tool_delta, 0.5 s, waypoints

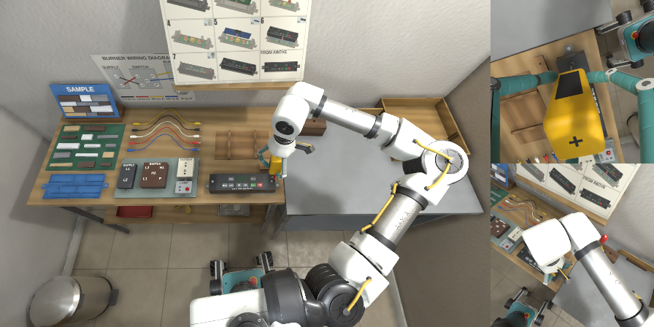R 105 770 359, -1 100 0, -73 -1 -68, 41, tips 0 -29 198, 22 13 198, -23 13 199. Camera 954, 0 90 44, 100 0 0

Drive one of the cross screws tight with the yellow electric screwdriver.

R497500504500500500485t500533489i465473482m537473481
